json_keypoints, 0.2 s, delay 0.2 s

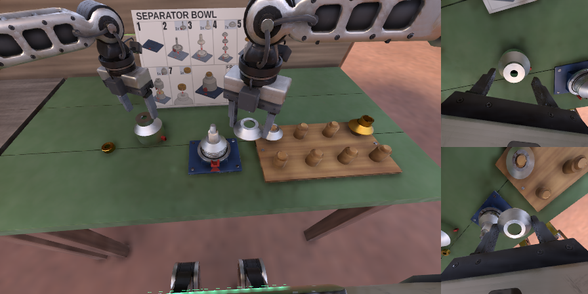R 396 -81 142, -1 0 -100, -50 -87 1, 68. L 512 204 104, 0 0 -100, -40 -92 0, 76. Base. Head -3 52. Camera 115 -3 424, 62 -3 -78, -4 -100 0
{"right": {"points": [396.4, -80.9, 262.3, 417.4, -43.3, 142.0, 373.8, -119.7, 142.7]}, "left": {"points": [512.0, 204.1, 223.6, 492.2, 159.7, 103.8, 531.0, 247.8, 103.4]}, "base": [0.0, 0.0, 0.000], "head": [-0.045, 0.902]}

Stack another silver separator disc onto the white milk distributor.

{"right": {"points": [414.3, -4.1, 272.4, 433.6, 30.0, 152.3, 394.4, -38.6, 152.4]}, "left": {"points": [511.9, 204.2, 223.6, 492.2, 159.7, 103.8, 530.9, 247.8, 103.3]}, "base": [-0.2, 0.1, 0.000], "head": [-0.044, 0.900]}
